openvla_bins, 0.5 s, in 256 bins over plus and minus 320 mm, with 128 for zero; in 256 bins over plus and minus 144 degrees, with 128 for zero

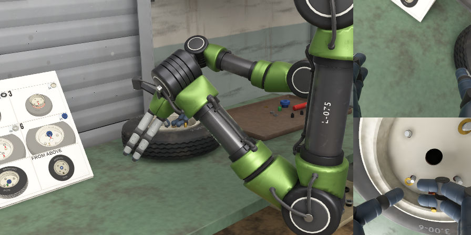R -13 26 1411, -10 99 9, 75 2 66, 17, tips 0 -19 131, 12 15 130, -12 15 130. L -68 40 1106, -42 69 59, 36 -47 81, 126, tips 0 75 146, 12 -74 146, -12 -74 146. Base. Camera 505, -4 -96 -29

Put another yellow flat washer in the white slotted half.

161 112 164 129 146 128 27 128 129 127 128 128 128 128 128 128 128 128 128 128 128 128 255 128 128 128 128 128 128 128 128 128 128 128 128
